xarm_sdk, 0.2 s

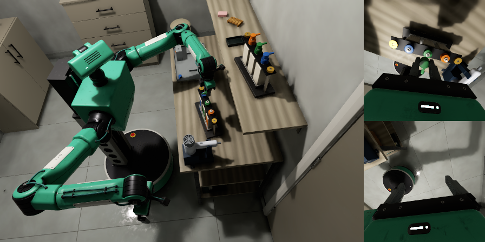R 403 -566 330, 0 0 -100, 0 -100 0, 110. L 594 94 248, -2 0 -100, 42 -91 -1, 24. Base. Camera 650 -773 1250, -15 55 -82, 99 11 -10
right.set_servo_cartesian([403.3, -565.7, 330.2, -179.9, 0.1, 0.0])
right.set_gripper_position(850)
left.set_servo_cartesian([593.8, 93.8, 247.7, -179.4, 0.8, 25.0])
left.set_gripper_position(189)
base.move(0.0, 0.0, 0.0)

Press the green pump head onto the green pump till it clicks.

right.set_servo_cartesian([403.2, -565.5, 330.2, -179.9, 0.0, 0.0])
left.set_servo_cartesian([596.7, 76.8, 252.9, -179.3, 0.8, 20.5])
left.set_gripper_position(124)
base.move(-0.1, 0.2, 0.0)
